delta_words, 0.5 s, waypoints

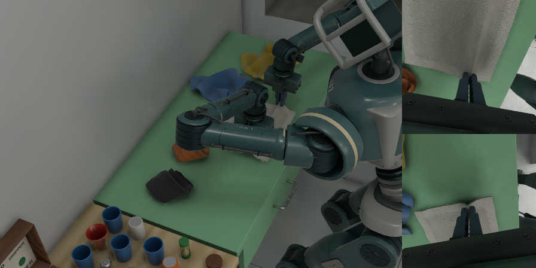R 149 1351 1567, -5 100 4, 87 7 -49, 4. L 48 1351 1370, -5 100 2, 87 6 -49, 4. Base. Camera 2174, -6 68 73, 100 8 0

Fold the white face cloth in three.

R left 13 up 66 away 4 tipaway 6 cw 2 tipleft 9 close 4 L left 20 up 66 away 8 tipaway 6 cw 2 tipleft 9 close 4 B500500500
